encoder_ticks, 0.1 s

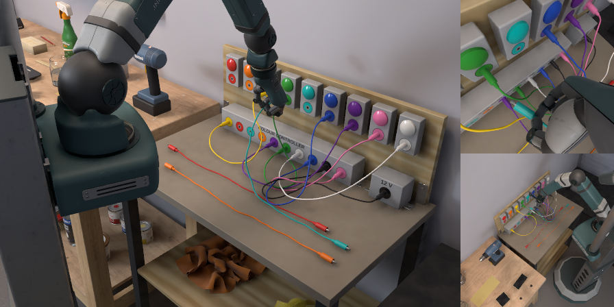R joints -28 43 102 23 87, 536 291 1038, -16 60 -79, 52 -63 -58, 0, tips 18 42 106, 18 58 107, 6 46 63. Torso joints 824. Base. Camera -62 -852 1656, 35 79 -51, 91 -41 -1
1731,2535,3206,2310,3039,0,18,42,106,18,58,107,6,46,63,824,0,0,2048

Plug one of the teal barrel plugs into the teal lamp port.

1777,2593,3093,2432,3148,0,19,51,101,20,50,103,6,46,62,824,0,0,2048
